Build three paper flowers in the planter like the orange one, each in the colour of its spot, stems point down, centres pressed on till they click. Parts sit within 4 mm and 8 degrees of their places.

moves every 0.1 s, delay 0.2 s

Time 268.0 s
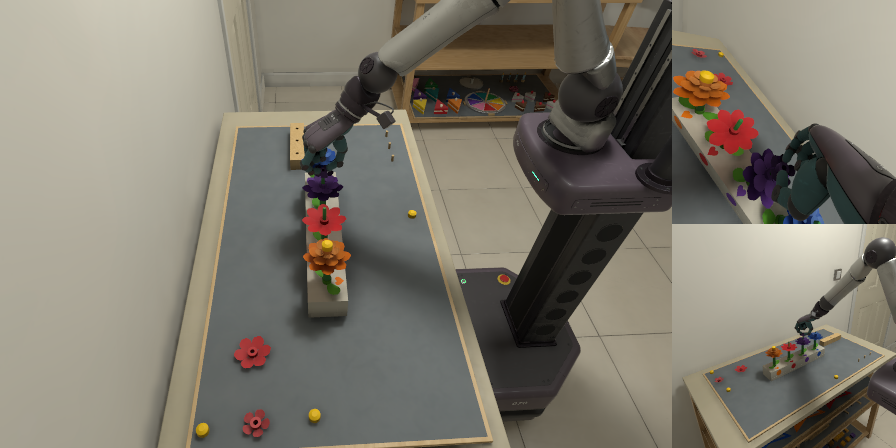C546 R497659442496600500408497461005t517532606i518560609m506544567r490541560l479540554e586548448

R501506501
R501507501
R501507500
R501506500
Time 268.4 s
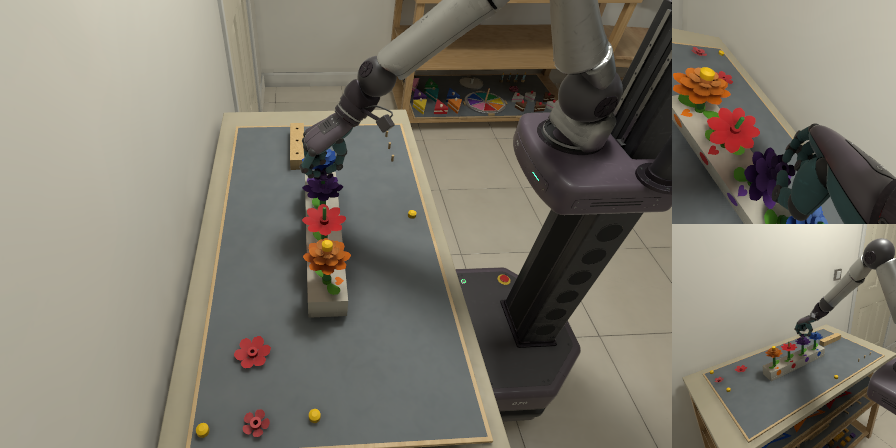C546 R497662442496600500408497461005t517532606i518560609m506544567r490541560l479540554e585549449

R500506501
R500506501
R500505501
hold
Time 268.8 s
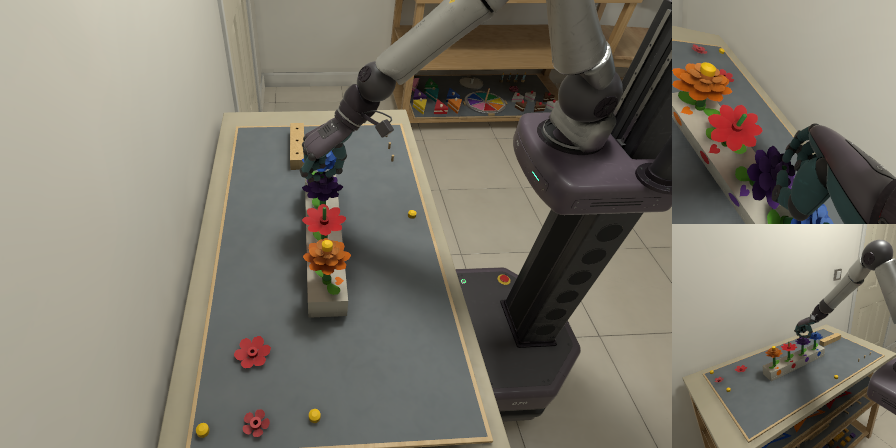C546 R496664442496600500408497461005t517532606i518560609m506544567r490541560l479540554e583550449

hold
hold
Rt500502499i500497498
Rt500501500i500499500
Rt500499500i500501500
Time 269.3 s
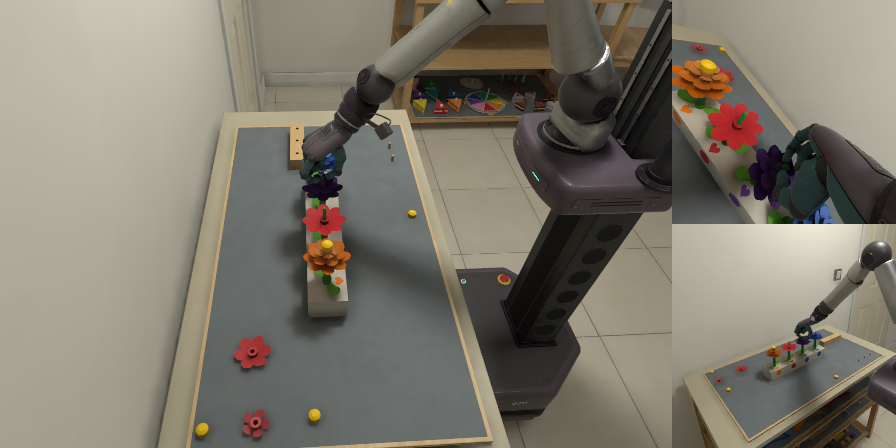C546 R496665442496600500408497461005t517532606i518561609m506544567r490541560l479540554e583550450

Rt500497500i500503500
Rt500494501i500506500
Rt500496500i499505499m500500503r500500502l500500502
Rm500499505r500498503l500500503
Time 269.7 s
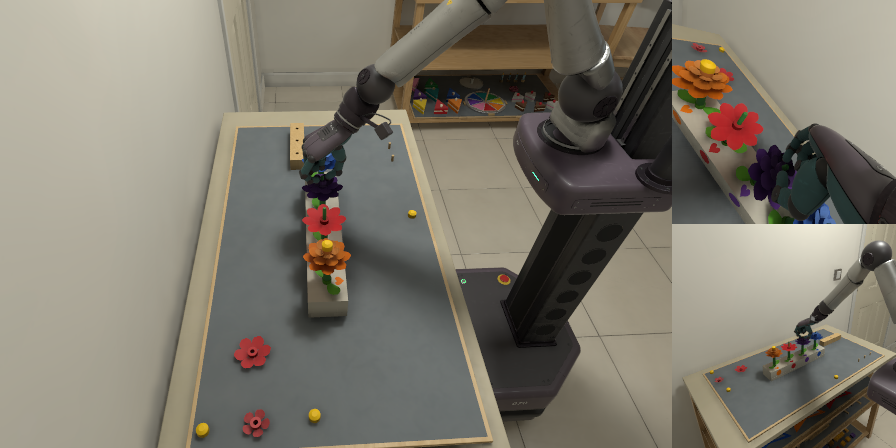C546 R496665442496600500408497461008t517530606i518563609m506544567r490541560l479540554e583550450

Rm500500506r500498503
Rm500500504r500499503
Rm500500503l500500502
R501498500r500500502
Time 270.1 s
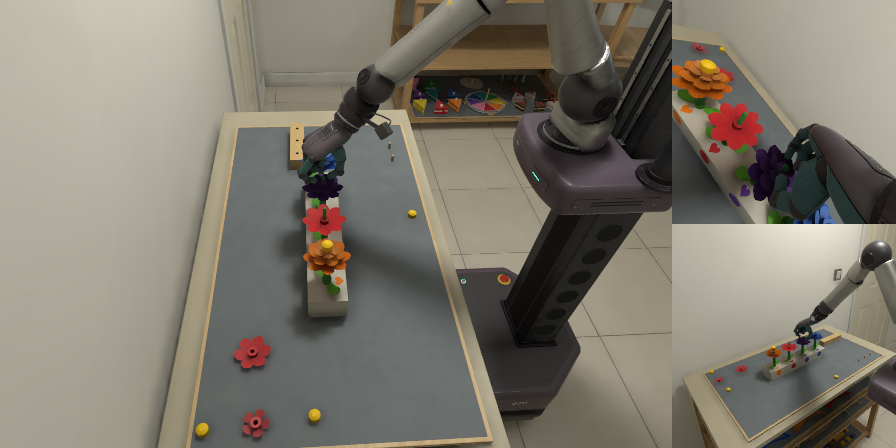C546 R496665442496600500408497461013t517527606i517567608m506544572r490540563l478540557e583550450

R501495500r500500502
R501490501
R502481501r500501501l501499501
R505475502500498500500
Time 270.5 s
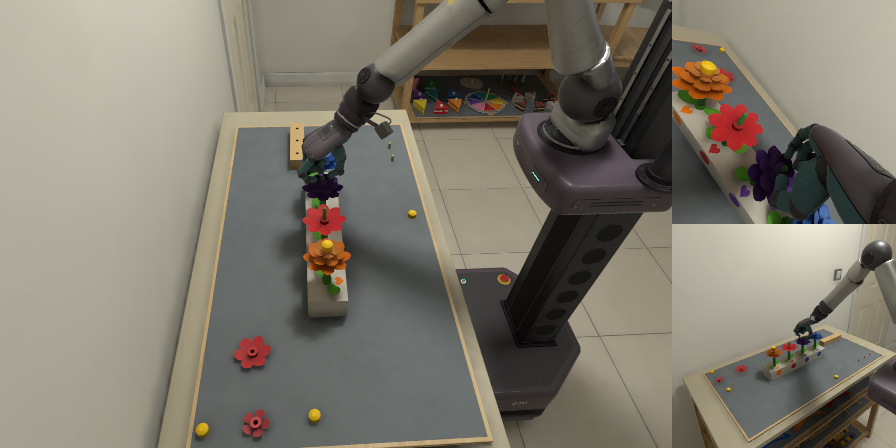C546 R496664442496600500408497461013t517527606i517567608m506543574r490540565l478540558e583550449

R512475503500495500500
R521483505500491500500
R531494507500486500500
R539503510500483500500
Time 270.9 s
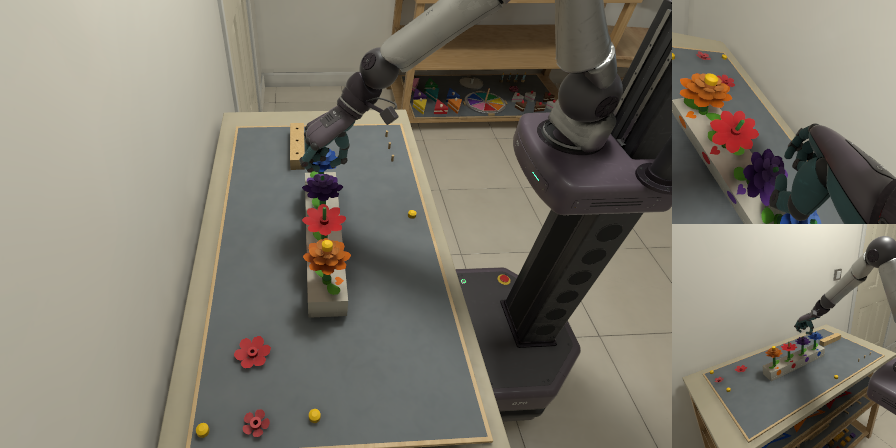C546 R500656442496600500410497456013t517527606i517567608m506543574r490540566l479539559e590546449

R545513511500480499500
R548520511500478499500
R550526511500478499500
R550530511500478499500e493503519
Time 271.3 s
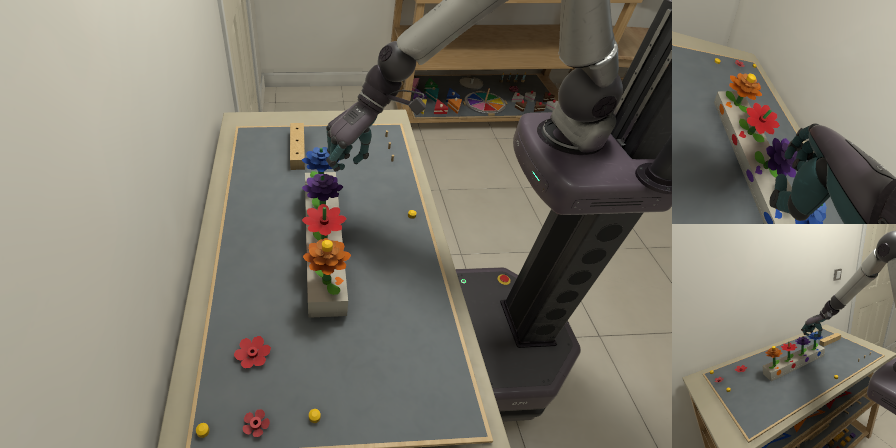C546 R513658445497600500421497439013t517527606i517567608m506543574r490540566l479539559e593543454

R550533512500478499500
R550536512500477499500
R549540511500478499500
R546543510501479499500
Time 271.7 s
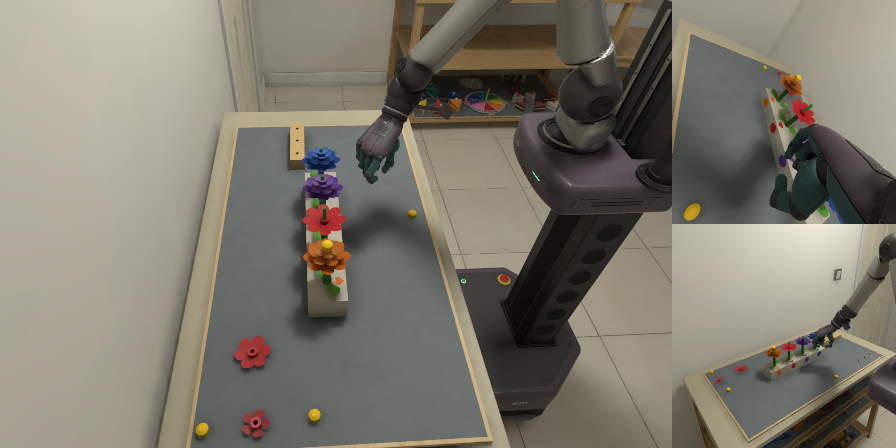C546 R533671450498600499444498417013t517527606i517567608m506543574r490540566l479539559e590545462

R541544509501482499500
R534541507500485499500
R525536505500489499500
R515530504500493500500
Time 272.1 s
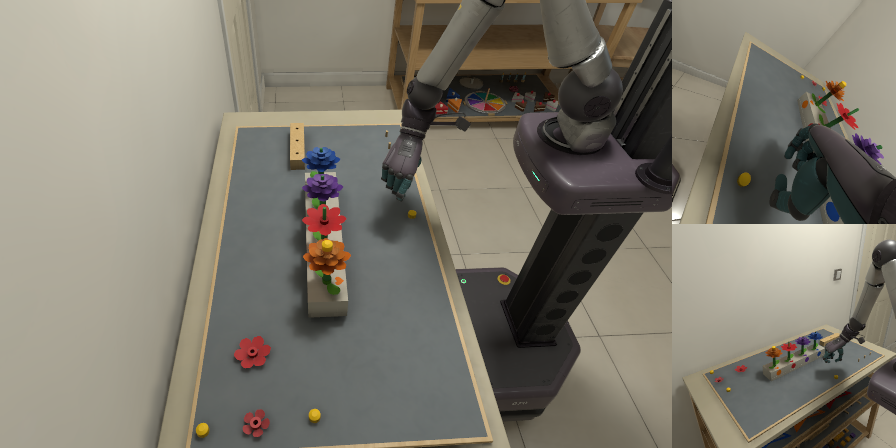C546 R548687453499600500465499406013t517527606i517567608m506543574r490540566l479539559e579552468

R508520502500496500500
R504512501
R502505501
R501502501
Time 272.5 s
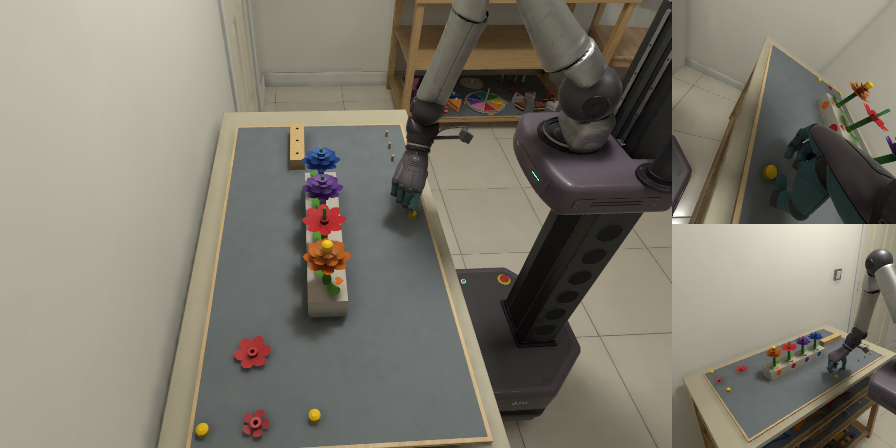C546 R552696454499600499471499404013t517527606i517567608m506543574r490540566l479539559e572559471

hold
hold
R501506500501500500500
R502512501
R502517501
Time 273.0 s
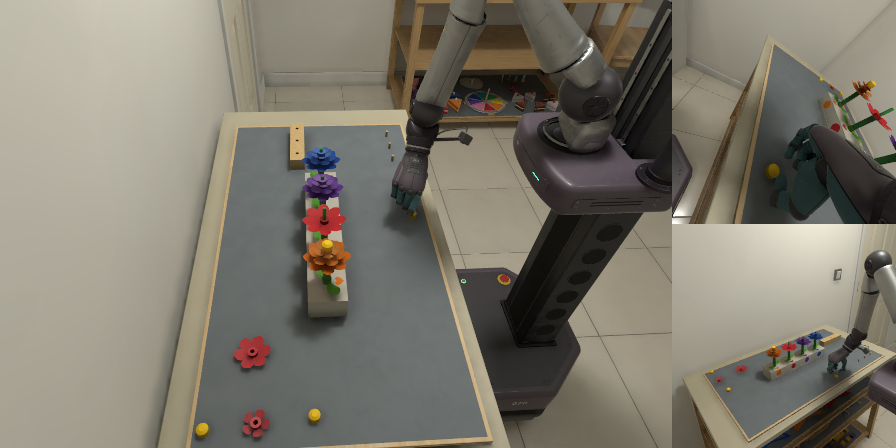C546 R552696454499600500471499404013t517527606i517567608m506543574r490540566l479539559e572560471

R502516501
R501512500
R501507500500500500500
R501503500
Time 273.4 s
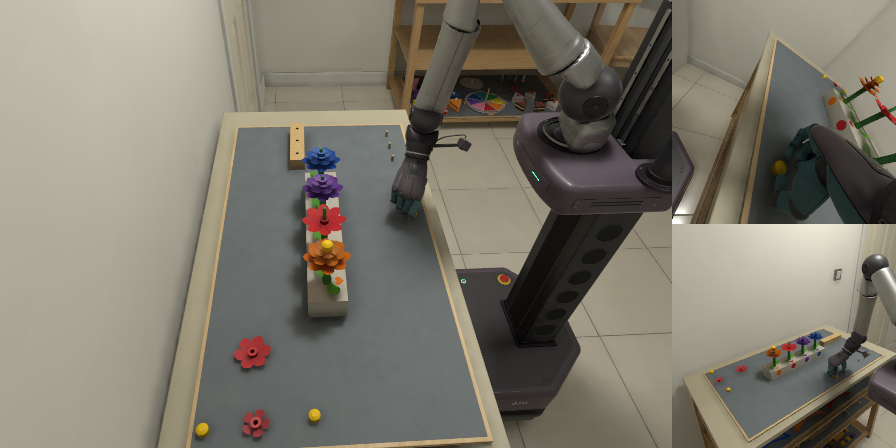C546 R552702454500600500471500404013t517527606i517567608m506543574r490540566l479539559e568564472

hold
hold
hold
Rt500505500i500495500
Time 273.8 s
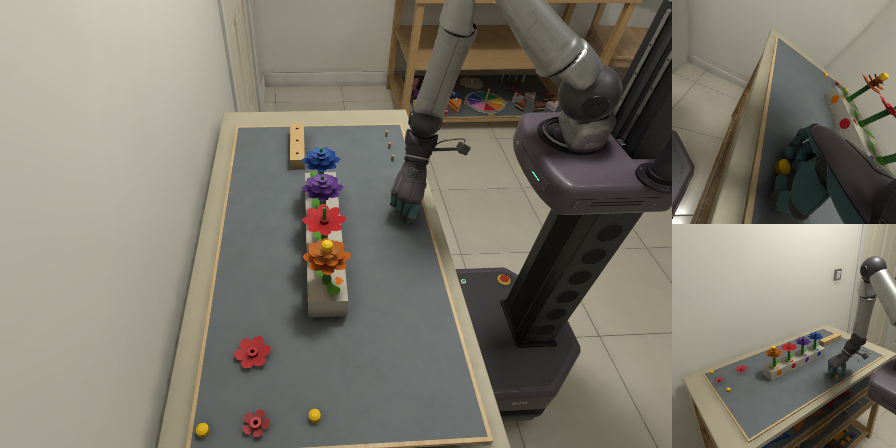C546 R552704454500600500471500404013t517527606i517567608m506543574r490540566l479539559e567565473

hold
Ri500495500
Rt500499500i500499500
Rt500500499i500497499m500500499r500500499
Rt501503498i501495497m500500497r500500497l500500497
Rt501505498i501494497
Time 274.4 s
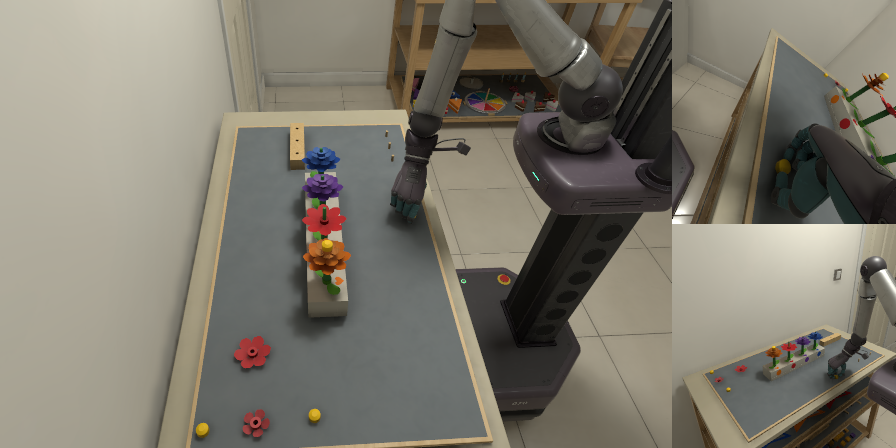C546 R552704454500600500471500404008t517530607i518563608m506543574r490540566l479539559e567565473

Rm500500497r500500497l501500497
Rt500506498i501494498m500500497r500500497l501501498
Rm500500497l501501498
Rm500500497r500500497l500500498
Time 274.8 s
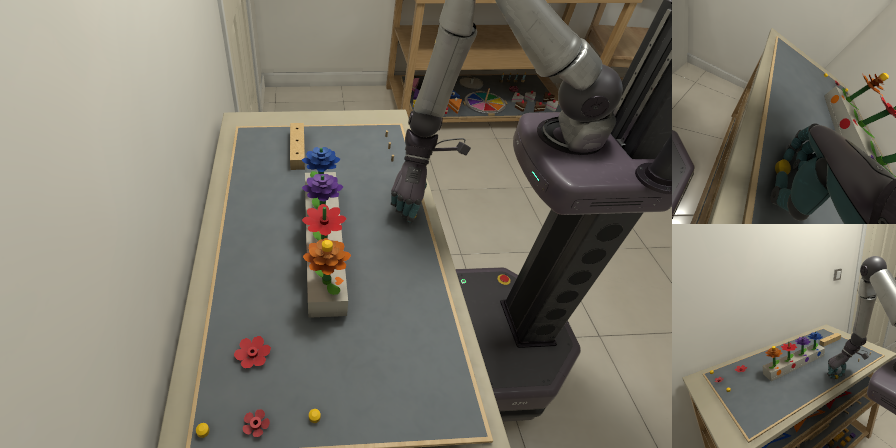C546 R552704454500600500471500404007t518531606i518562607m507543570r490540562l479540556e567565473

R500499500m500500497l500500498
R500497500m500500497r500501497l500500498
R500494500
R500487501500501500500m500500497r500501498l500501498
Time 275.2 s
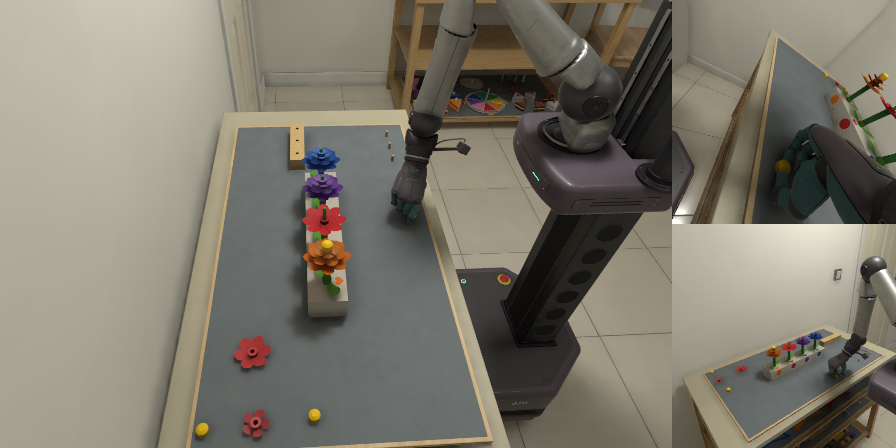C546 R552703454500600500471500404007t518531606i518562608m507543566r490540559l479540553e567565472

R499477501
R493466502500504500500m500501498r500501498
R485457504500507500500
R475453507500512500500
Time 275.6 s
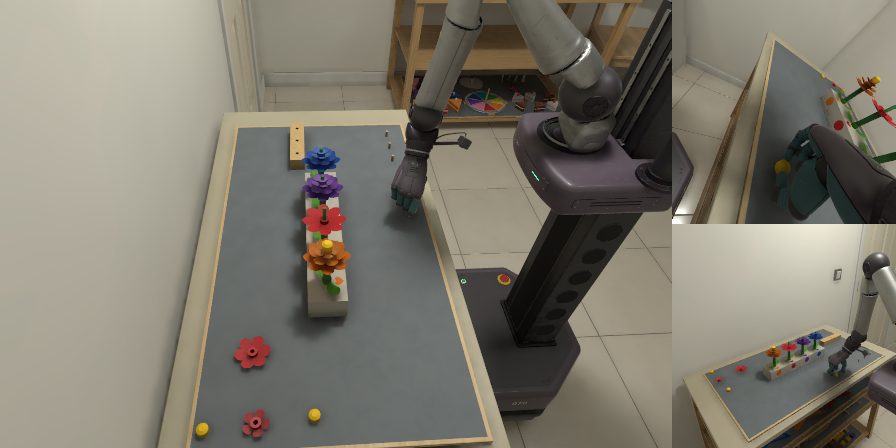C546 R552698454500600500470500405007t517531607i518562608m507543563r490541557l478541552e570561471

R466452509500516500500m500501500r499502499
R460455510500519500500
R456459511500521500500
R454463512500522500500
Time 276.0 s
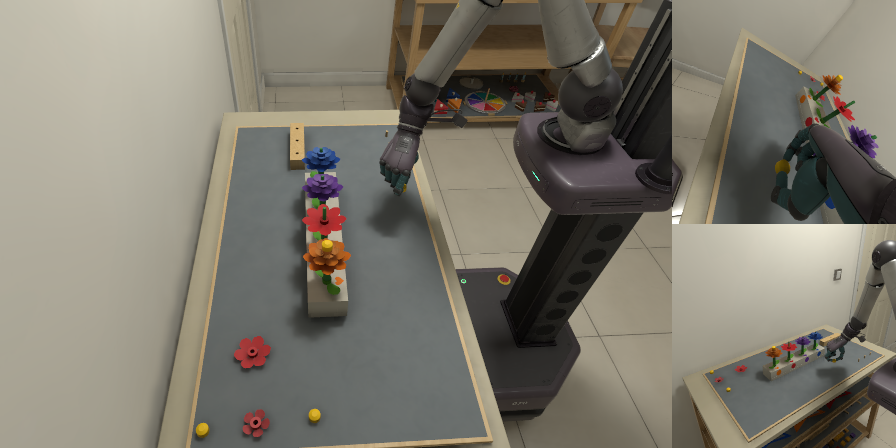C546 R540679457500600501453500412008t517531607i518562608m507545563r490543556l478541551e584549466

R453467512500522500500
R453470512500522500500
R454473512500522500500
R454476512500523500500
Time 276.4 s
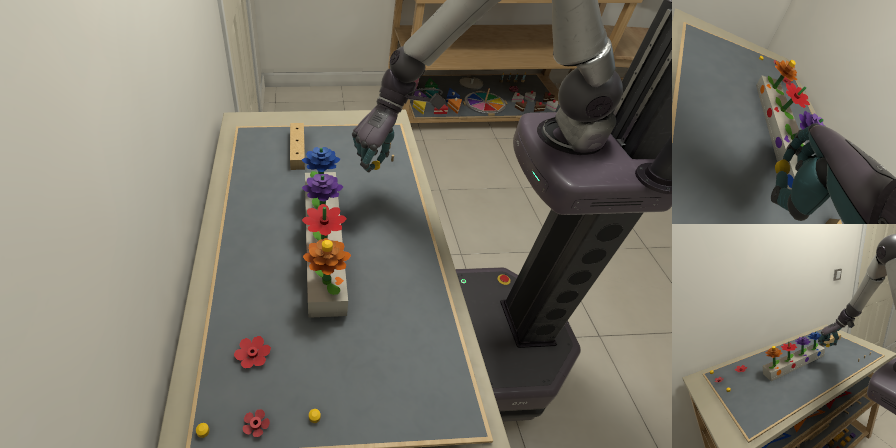C546 R525668461501600501433501426008t517531607i518562608m507545563r490543556l478541551e588546463

R454478512500523501500
R456481510500521501500
R460484510500519501500e491506492
R467489509500516501500
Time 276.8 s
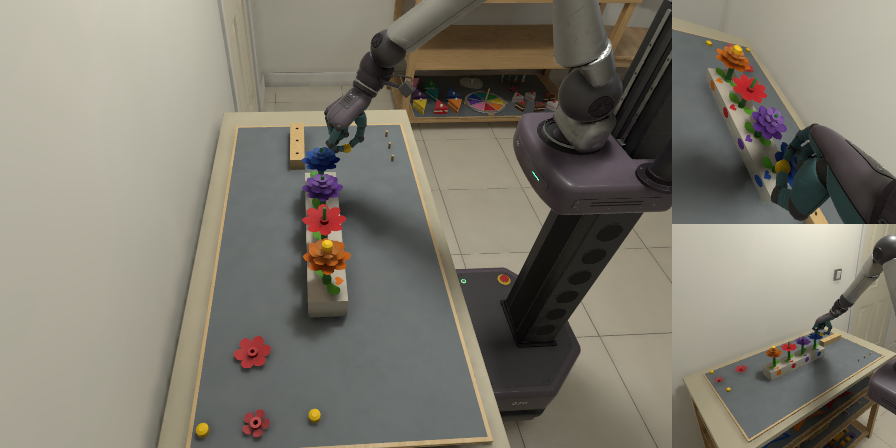C546 R506659465501600500413501450008t517531607i518562608m507545563r490543556l478541551e587547457

R476493506500512500500
R484496505500509500500
R489498503500506500500
R493500502500504501500
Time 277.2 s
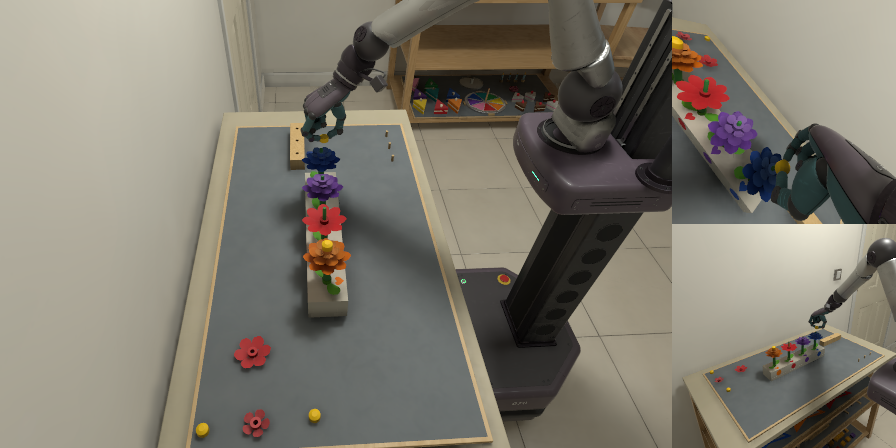C546 R496656468501600500407501464008t517531607i518562608m507545563r490543556l478541551e584548455

R496501502
hold
R500501501
hold
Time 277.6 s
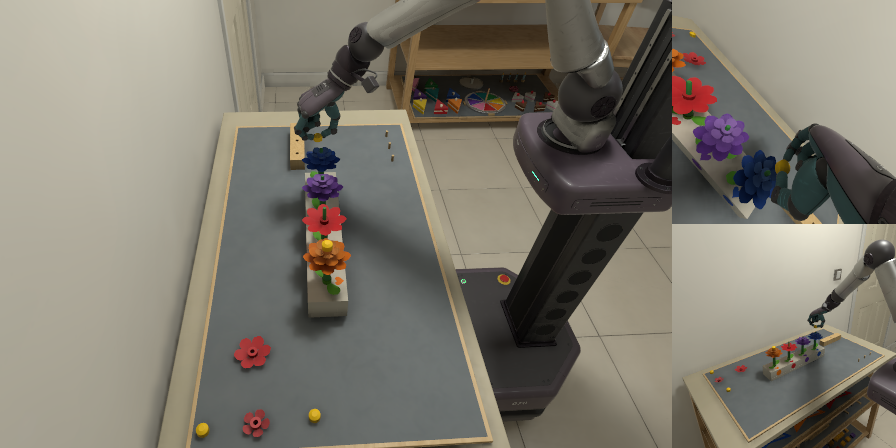C546 R493656468500600500405500469008t517531607i518562608m507545563r490543556l478541551e582550454

hold
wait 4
R504502499
R506505498
R507507497
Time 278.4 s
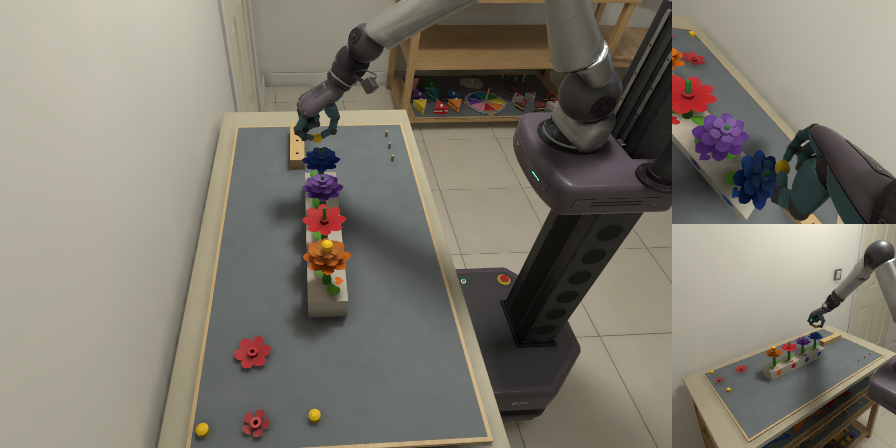C546 R493656468500600500405500469008t517531607i518562608m507545563r490543556l478541551e582550454

R507507498
R505505498
R504504499
hold
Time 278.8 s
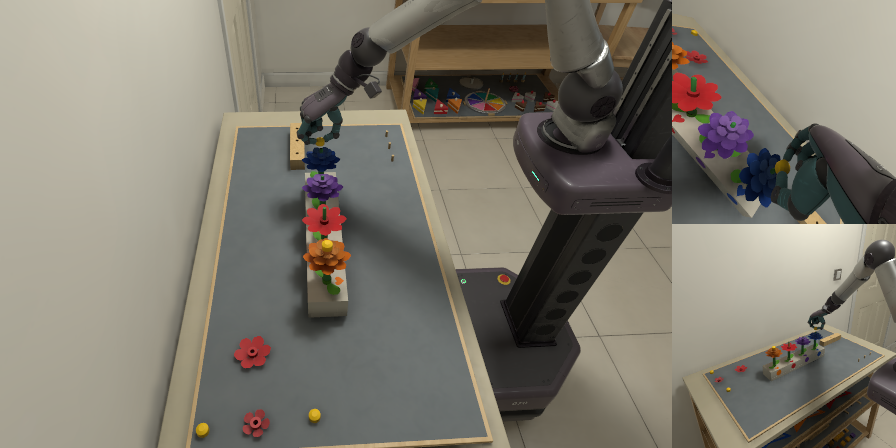C546 R495659467500600500405500469008t517531607i518562608m507545563r490543556l478541551e582550455

hold
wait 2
R501501500
R500502500
R500504500
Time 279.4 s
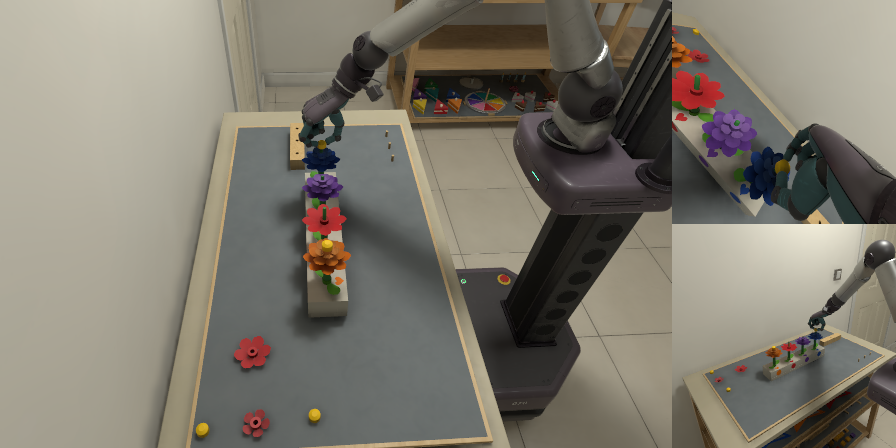C546 R496660467500600500405500469008t517531607i518562608m507545563r490543556l478541551e582550455

R500505501
R501506501
R501505501
R501503500
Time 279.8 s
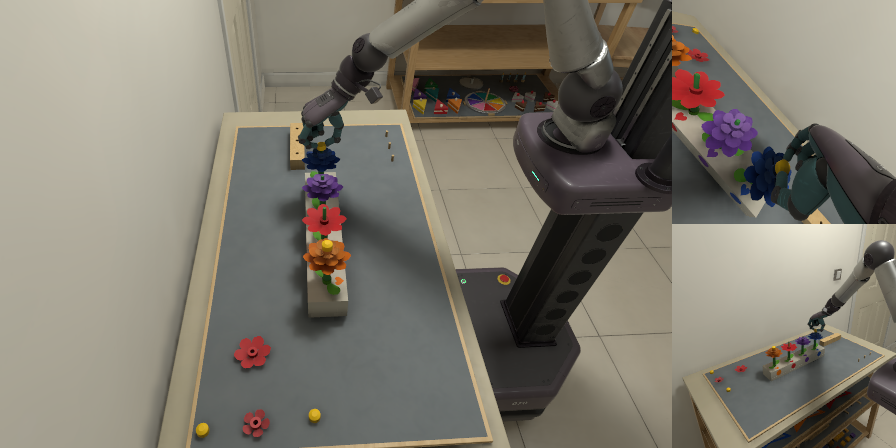C546 R495661467500600500405500469008t517531607i518562608m507545563r490543556l478541551e581551455

hold
hold
hold
Rt500503498i500496498
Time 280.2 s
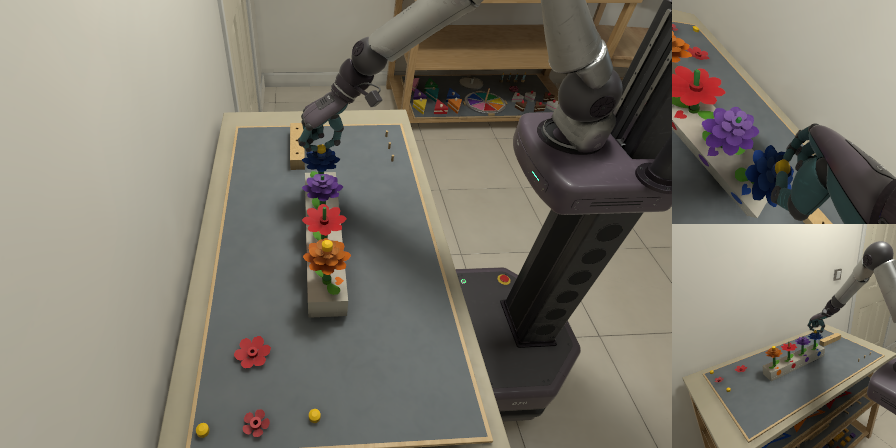C546 R495663467500600500405500469008t517531607i518562608m507545563r490543556l478541551e581551455

Rt500501500i500499500
Rt500498500i500502500
Rt500496500i500504500
Rt500496500
Rt500498500i500503500m500500501r500499501l500500501
Rm500499505r500498504
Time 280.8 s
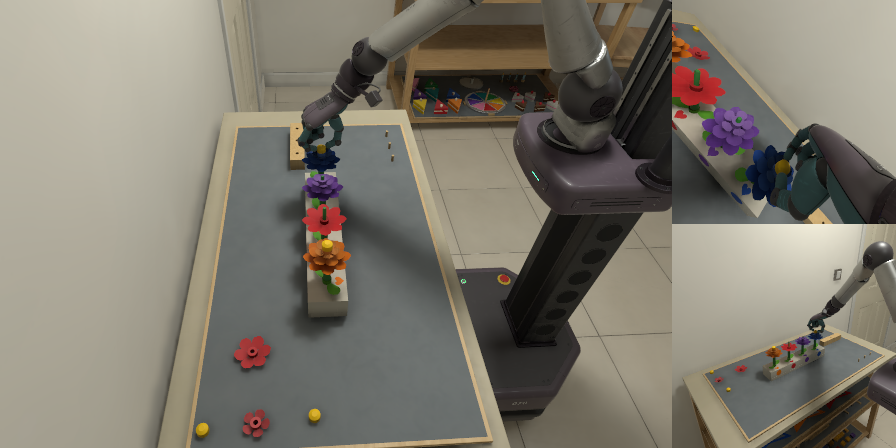C546 R495663467500600500405500469012t517528607i518565608m507545563r490543556l478541551e581551455

Rm500500506r500499503l501498505
Rm500500506r500498506l500499503
R501498501m500500506r500500504l500499502
R501497501m500499505r500500504l501498503
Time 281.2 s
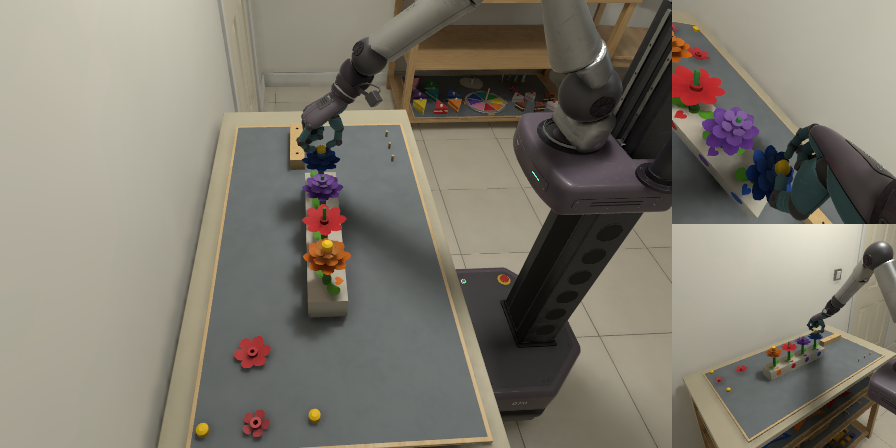C546 R495663467500600500405500469014t517527607i518567608m507545568r490542559l478540554e581551455

R501494501r500500502
R501491501r500500502l501499503
R500488501r500500502
R500487501r500500502
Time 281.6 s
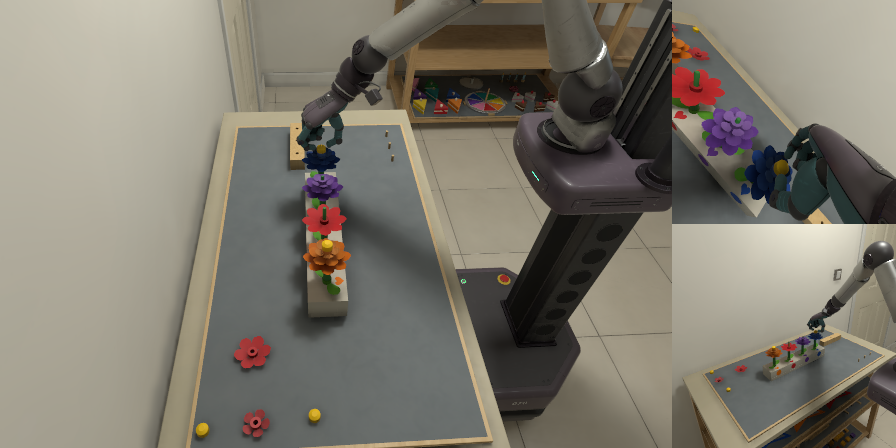C546 R495662467500600500405500469013t517527607i518567608m507544574r490541564l479538557e581551455

R500488501r500499501l500501501
R501491501m500500501
hold
R501497500500501501500
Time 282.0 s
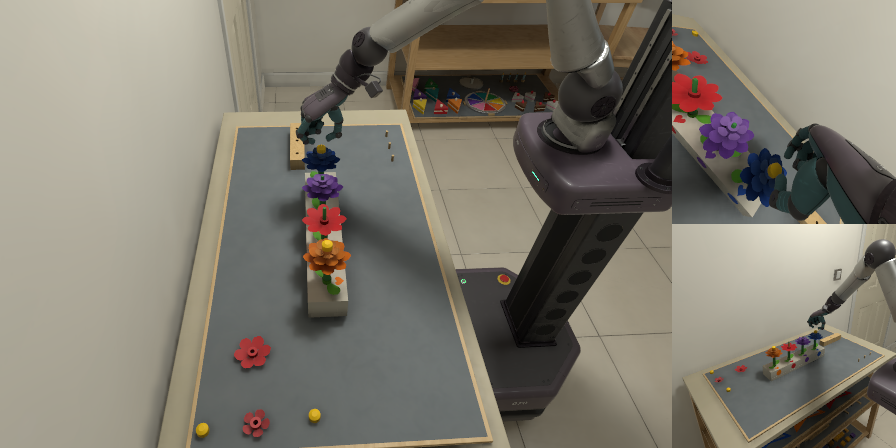C546 R495657467500600500405500469013t517527607i518567608m507544574r490540566l479539559e583549454

hold
hold
hold
R501501501t500505500i500495500
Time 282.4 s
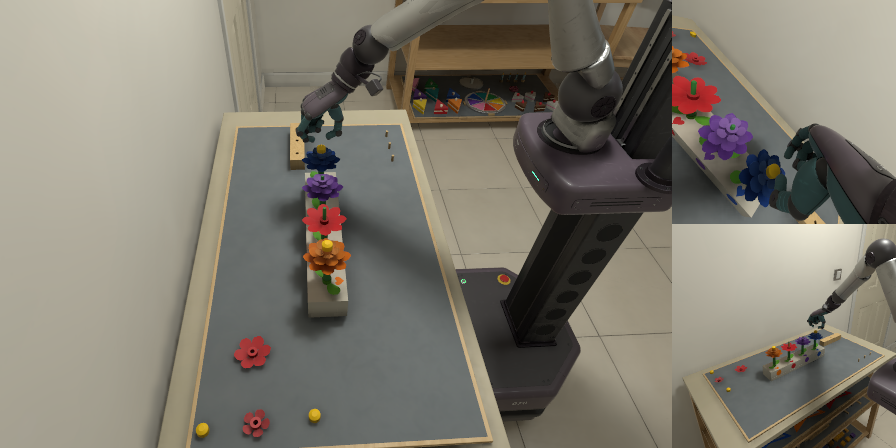C546 R495657467499600500405499469013t517527607i518567608m507544575r490540566l479539559e584549454

R501502501
R501503501i500494500
R501503500t500502500i501494500
R501504500i501494500
R501504500t500502500i501494500
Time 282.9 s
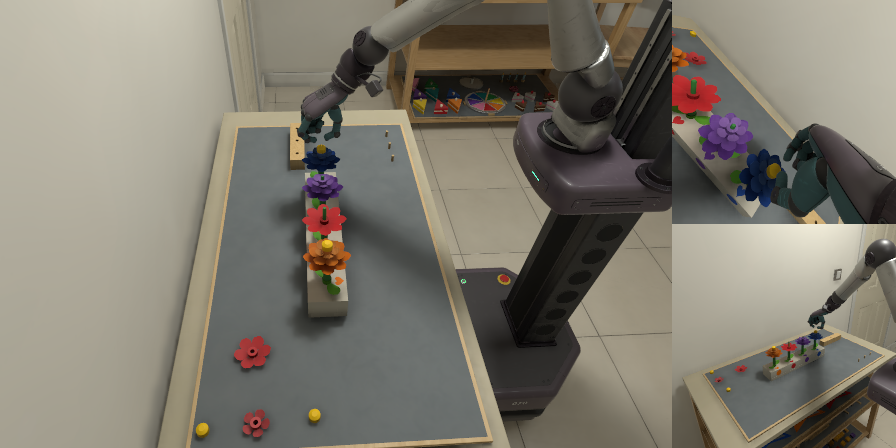C546 R495658467499600500405499469006t518532607i518561608m507544575r490540566l479539559e583549454

R501504501t500503500i501494500
R501503501t500504499i500494499
R501503501i500496499
R501503500t500503500
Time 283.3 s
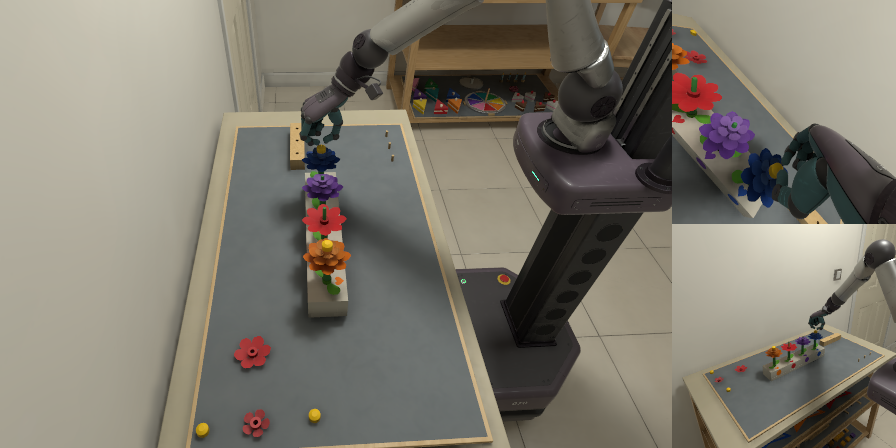C546 R495659467499600500405500469001t517534607i519555609m507544575r490540566l479539559e583550454

R501504501t500503500
R501504501t500503500
R501504501t500504500
R501505501t500504500
